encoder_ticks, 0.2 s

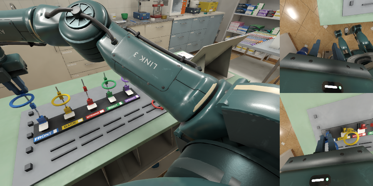R joints 111 -9 -118 38 -63 81 52, 616 16 199, 21 -4 -98, -17 -99 0, 11. L joints 119 66 -93 118 112 -105 25, 360 280 249, 0 0 -100, -50 -87 0, 40. Torso joints 367. Base. Head -43 40. Camera 91 -58 465, 56 -52 -64, -68 -73 0
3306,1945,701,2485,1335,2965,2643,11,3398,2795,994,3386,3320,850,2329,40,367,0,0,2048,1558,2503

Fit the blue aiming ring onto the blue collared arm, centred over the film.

3305,1950,699,2499,1332,2957,2651,0,3398,2795,994,3386,3320,850,2328,40,367,0,0,2048,1560,2503
